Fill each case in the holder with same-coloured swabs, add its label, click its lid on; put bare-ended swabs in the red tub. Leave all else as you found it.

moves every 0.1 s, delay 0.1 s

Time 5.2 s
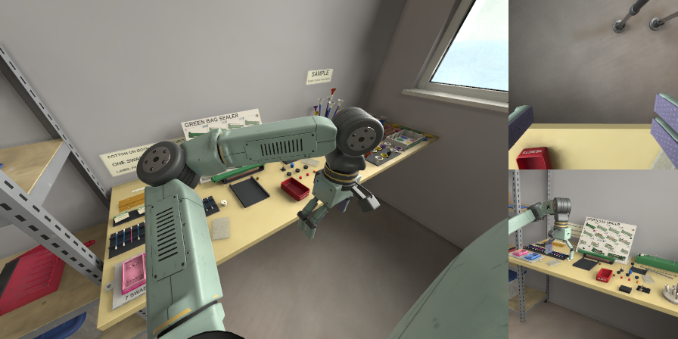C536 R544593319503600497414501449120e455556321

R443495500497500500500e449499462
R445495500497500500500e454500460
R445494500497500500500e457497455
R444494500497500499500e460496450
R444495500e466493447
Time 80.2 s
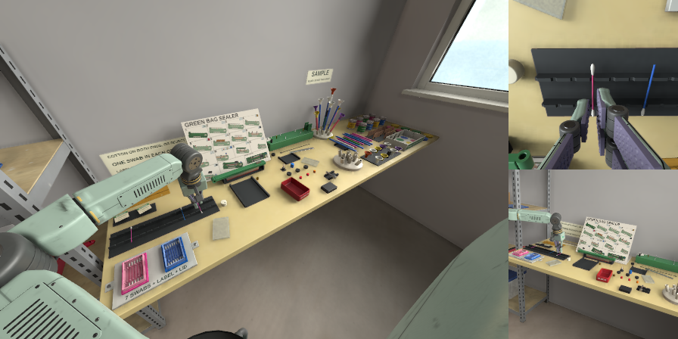C536 R444628368488597521414500450008e410568276

R500506500
R500511500
R500511500
R500507500501500500492
hold
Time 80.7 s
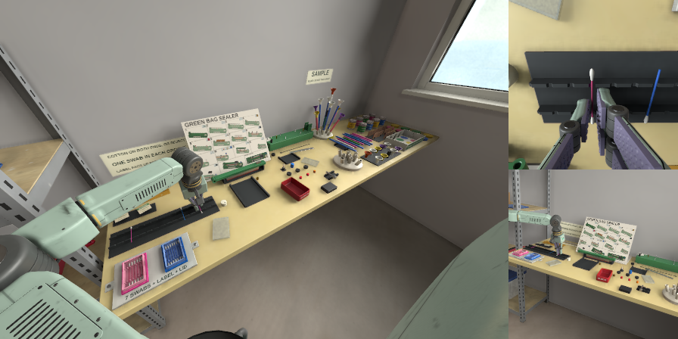C536 R444632368488597521414500450008e409570276

R500502500
hold
hold
hold
hold
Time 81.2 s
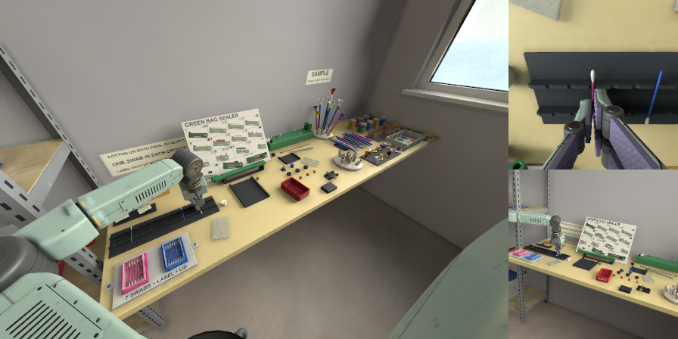C536 R444633368488597522414501450001e409570275

R500501500
R500498500
R500492499
R498485496499500500500
R490485483498500500500
R481490468498500499500
R475495459497500498500
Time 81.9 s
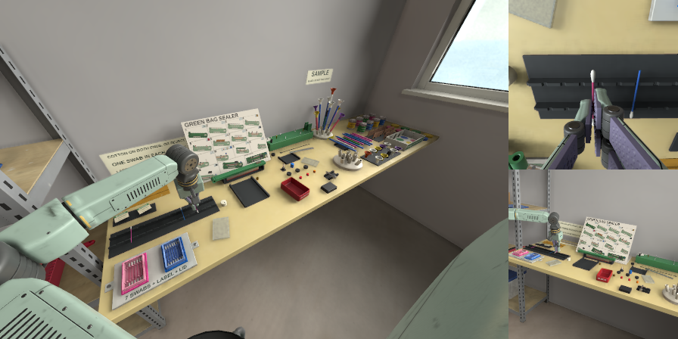C536 R442627363488597520414500450001e408567272

R473499455496500498500
R474501454496500498500
R473501453496500498500
R473500453496500498500
R473500454496500498500
